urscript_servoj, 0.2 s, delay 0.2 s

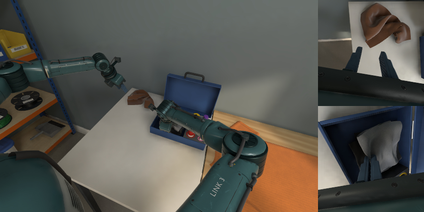R joints 89 27 -107 85 62 -60 -20, 606 -124 40, 49 -1 -87, 87 -1 49, 2. L joints 93 30 -97 65 85 -60 21, 678 183 127, 45 -13 -89, -29 -96 0, 40. Torso joints 362. Base. Camera 78 -235 605, 73 24 -64, 35 -93 5
servoj([1.5611, 0.4774, -1.8625, 1.4872, 1.0834, -1.0503, -0.3445]) # right
rq_move(249) # right
servoj([1.6284, 0.5185, -1.6988, 1.1345, 1.4869, -1.0458, 0.3674]) # left
rq_move(162) # left
set_torso([0.362])
set_base([0.000, 0.000, 0.0000])

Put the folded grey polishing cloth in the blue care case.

servoj([1.5575, 0.4753, -1.8607, 1.4808, 1.0970, -1.0530, -0.3557]) # right
rq_move(252) # right
